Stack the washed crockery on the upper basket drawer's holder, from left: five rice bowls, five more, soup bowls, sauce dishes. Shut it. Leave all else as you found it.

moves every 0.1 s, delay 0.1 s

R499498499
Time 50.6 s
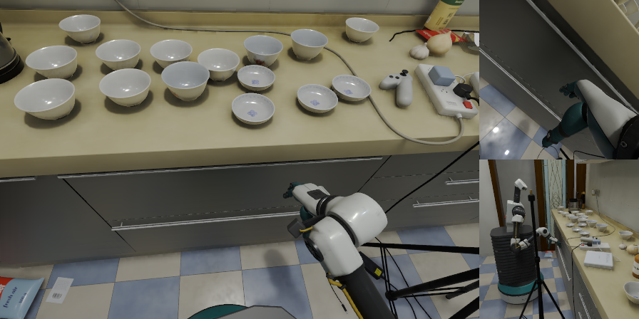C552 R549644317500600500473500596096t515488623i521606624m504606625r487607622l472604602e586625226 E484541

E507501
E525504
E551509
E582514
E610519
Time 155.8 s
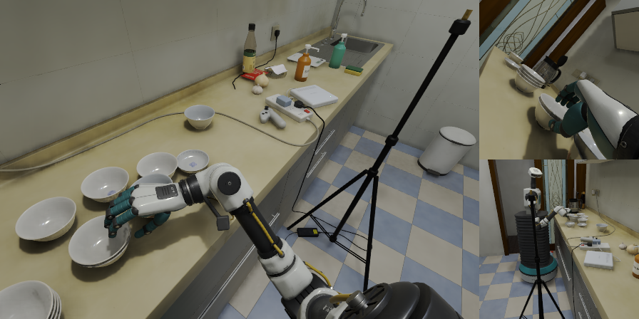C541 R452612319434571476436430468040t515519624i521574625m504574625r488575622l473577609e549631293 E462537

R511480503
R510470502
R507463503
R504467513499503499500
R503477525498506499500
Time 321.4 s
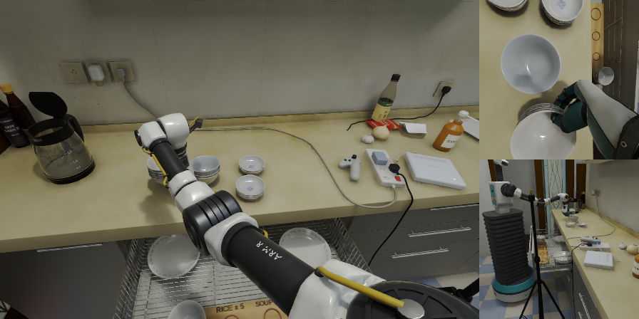C538 R449638403443572539559570460014t516532624i522561626m504562625r488554621l473558609e492593320 E462537

Ri497481492
hold
Rt501528488
hold
Ri499480492m501488495
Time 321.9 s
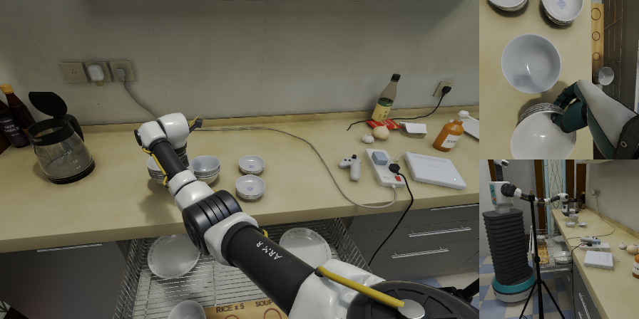C538 R449637403443572539559570460013t517533624i521561626m503562625r487554621l473558609e492593320 E462537

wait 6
Rm501488494
hold
Rt500528488
hold
hold
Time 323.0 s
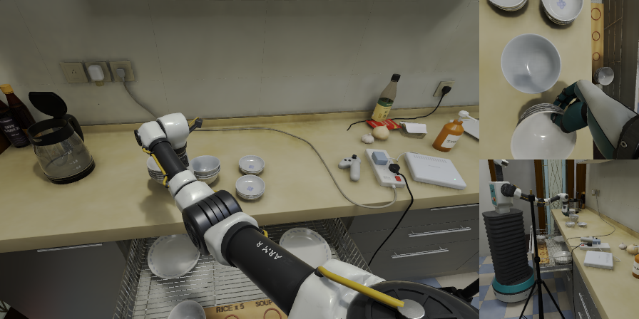C538 R449638403443572539559570460013t516533624i522561626m504561625r487554621l473558609e492593320 E462537

hold
hold
Rm501487494
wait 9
Rt500527488
hold
hold
hold
hold
hold
R503484494505495501500r501499500
R508473490509491501500
R516475483511489502500i498480491
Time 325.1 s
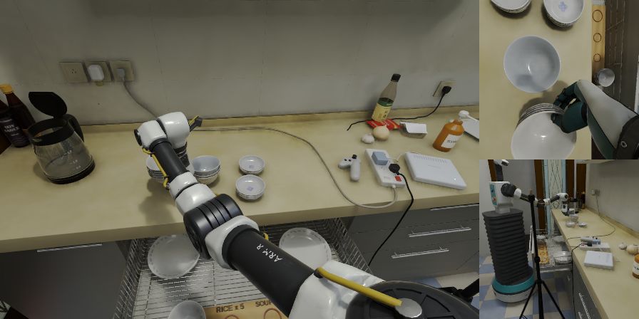C538 R450634401441570540561571465013t516533624i522561626m504561625r488555621l473558609e493595319 E462537

R522485477510488502500
R528493472509487503500i498480492
R532498467509487503500i499481492m501487493
R536506462508486503500t502527488
R535510459507486503500
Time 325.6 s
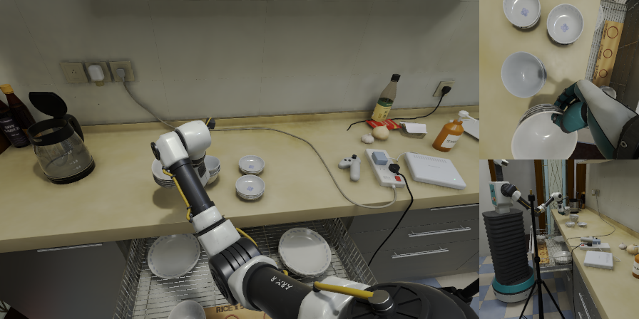C538 R463630388430562536564577491013t515533623i520561625m503561625r488555621l473557609e504616309 E462537

R532513457505485502500
R529515456503484502500
R527517456502483501500
R524518456500483500500
R522521456499483500500
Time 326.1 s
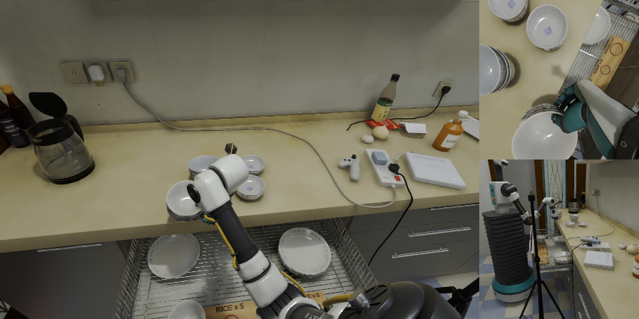C538 R479640364421560516562577515013t515532623i520560625m503561625r488555621l473557609e533635291 E462537

R520522457498482500500
R519525457496482500500
R518528459495483499500r500498499
R518531462494483499500
R519535466494484499500
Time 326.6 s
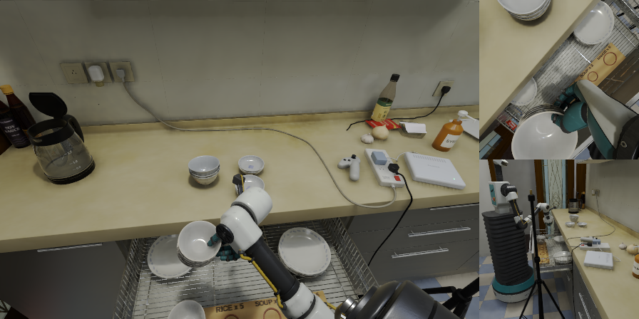C538 R489656342422562488557577528013t515532623i520560625m503561625r488555621l473557609e555637278 E462537

R521538472494485498500
R522543478495487498500
R523545486497488497500m502486494r500499500
R524546492499490496500
R523545498500491495500
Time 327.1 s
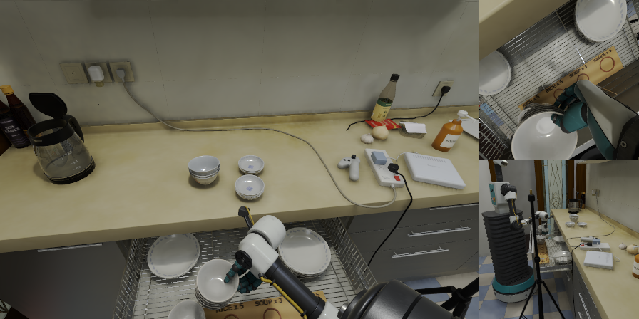C538 R500677331430564467554577535013t515532623i520560625m504561625r488555621l473557609e566634271 E462537

R522545501502491494500r500497499
R519542504503491493500
R513535505503493494500t503527489
R507524505502496496500
R503512503501498498500
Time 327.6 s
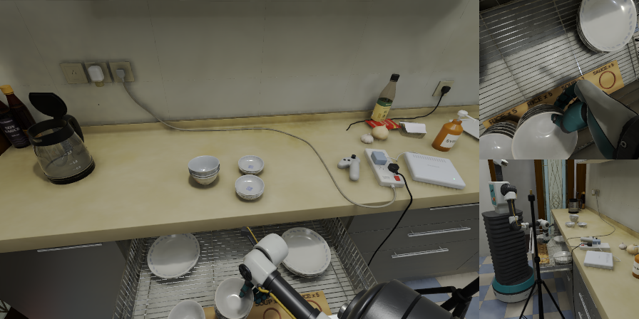C538 R510699333443572460556569546013t515532624i520560625m505561625r488554621l473557609e563636268 E462537

R500503501501499499500
Rt502528488
Rr500499500
R500497500
hold
Rr500499500
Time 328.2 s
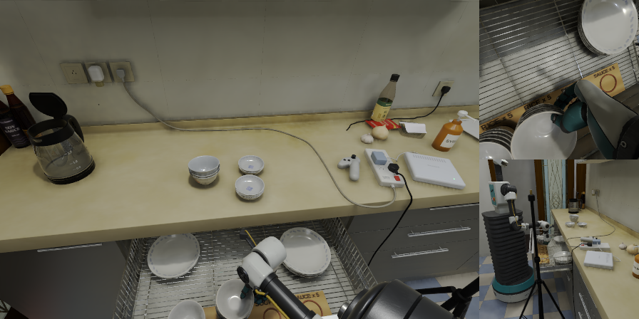C538 R511702333445574461557567548013t516532624i520560625m505561625r487554622l473557609e561637268 E462537

hold
Rr500500499
Rr500501500
Rr500499500
Rm500486493r501497499
Rt502527489i500482493
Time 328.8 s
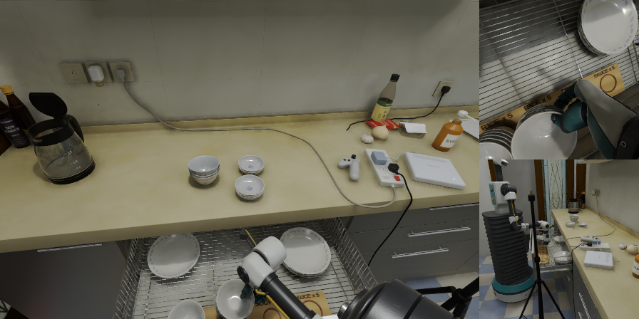C538 R511702333445574461557567548013t515532624i520560625m505561625r487554622l473557609e561637268 E462537

Rr500499499
Rr500498499
hold
Rt502528488
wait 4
Rt503528489
hold
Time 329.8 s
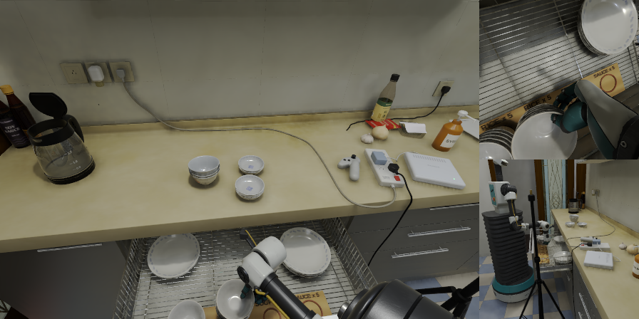C538 R511702333445574461557567548013t515532624i522560625m504561625r487554621l473557609e561637268 E462537

Rt503528488
hold
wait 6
Ri498481492
hold
hold
